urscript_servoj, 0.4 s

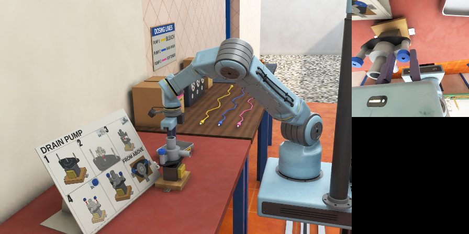R joints -56 46 -71 111 30 73 121, 515 78 151, 1 1 -100, 3 -100 -1, 33. Torso joints 546. Base. Camera 51 1283 643, 33 -89 -30, -94 -33 -5
servoj([-0.9854, 0.7974, -1.2406, 1.9319, 0.5213, 1.2809, 2.1168])
rq_move(138)
set_torso([0.546])
set_base([0.000, 0.000, 0.0000])

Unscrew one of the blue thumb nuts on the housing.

servoj([-1.0027, 0.8192, -1.2752, 1.9402, 0.5383, 1.3060, 2.2066])
